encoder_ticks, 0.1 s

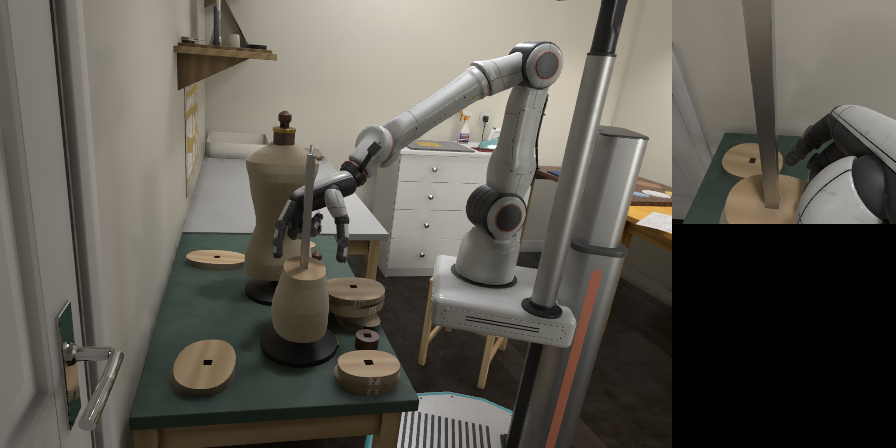R joints -26 -11 136 53 21 -29, 458 326 217, -12 54 -83, 98 18 -2, 75, tips 22 1 177, 22 133 178, 9 61 98, -14 58 85, -31 57 78. Torso joints 445. Base. Camera 232 1267 608, 17 -93 -32, -97 -21 8
1751,1928,3591,2654,2285,1723,75,22,1,177,22,133,178,9,61,98,-14,58,85,-31,57,78,445,0,0,2048

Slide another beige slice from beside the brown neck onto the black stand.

1736,1876,3597,2404,2301,2013,77,21,-1,177,22,133,178,9,62,104,-14,57,89,-30,55,82,445,0,0,2048
